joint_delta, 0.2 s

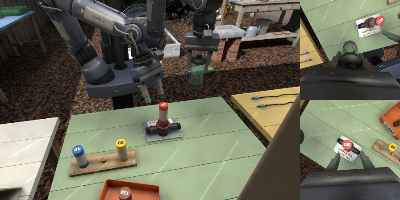R joints -14 35 24 94 -45 50 33, 509 12 184, 34 16 -93, 43 -90 0, 60. L joints -47 36 -57 76 10 81 141, 506 189 260, 0 0 -100, -55 -84 0, 52. Torso joints 459. Base. Camera 1003 -191 559, -75 28 -60, 37 93 -2

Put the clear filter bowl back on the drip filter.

R530427514554551536485500 L481538518469521511544490 B500500500
